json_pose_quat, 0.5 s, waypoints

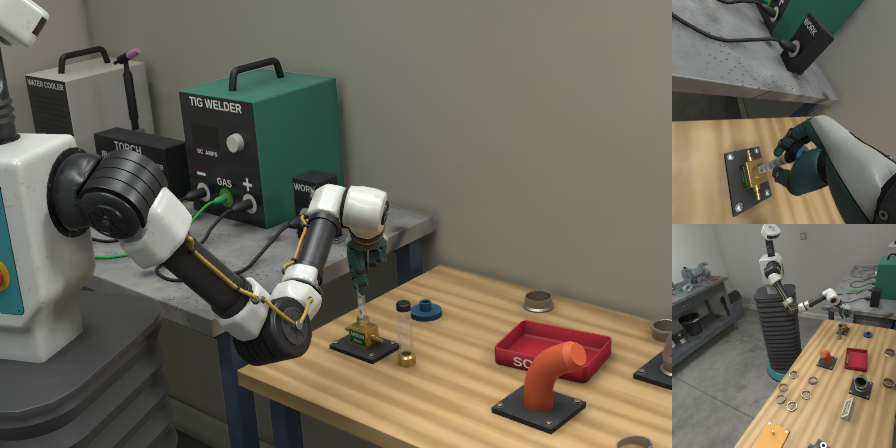R 549 -323 136, 4 1 -100, 92 39 4, 11, tips 14 33 124, 24 60 126, 6 59 125, -10 43 56, -22 42 51. Base. Camera -1147 -958 916, 87 35 -34, 34 -94 -8
{"arm": {"position": [0.549, -0.323, 0.136], "rotation": [0.014, 0.553, 0.833, 0.017], "gripper": 0.011, "thumb": [0.014, 0.033, 0.124], "index": [0.024, 0.060, 0.126], "middle": [0.006, 0.059, 0.125], "ring": [-0.010, 0.043, 0.056], "little": [-0.022, 0.042, 0.051]}, "base": [0.000, 0.000, 0.000]}

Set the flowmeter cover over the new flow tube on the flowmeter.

{"arm": {"position": [0.541, -0.339, 0.201], "rotation": [0.010, 0.524, 0.851, 0.014], "gripper": 0.038, "thumb": [0.015, 0.021, 0.124], "index": [0.024, 0.074, 0.125], "middle": [0.006, 0.073, 0.125], "ring": [-0.010, 0.041, 0.063], "little": [-0.021, 0.040, 0.057]}}
